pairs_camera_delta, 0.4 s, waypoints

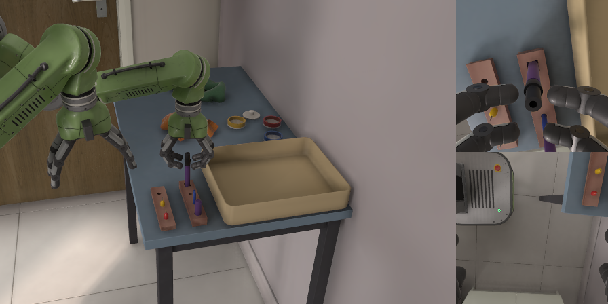R -263 28 982, -3 77 64, 92 -23 32, 126, tips 18 -74 147, 18 74 147, -18 74 147, -18 -74 147. L -101 32 1254, -6 85 53, 100 2 7, 22, tips 18 19 130, 18 -19 130, -18 -18 130, -18 18 131. Base. Camera 789, 5 -85 -53

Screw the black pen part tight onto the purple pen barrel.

R: position x=+0 y=+0 z=+0 rotation rx=-0.1 ry=+0.0 rz=+0.0 | L: position x=+15 y=-4 z=+7 rotation rx=+2.9 ry=-44.3 rz=-27.8 grip=-1 thumb thumb_x=+0 thumb_y=+0 thumb_z=+0 middle middle_x=+0 middle_y=+0 middle_z=+0 ring ring_x=+0 ring_y=+0 ring_z=+0 | base forward=+0 left=+0 turn_left=+0.0
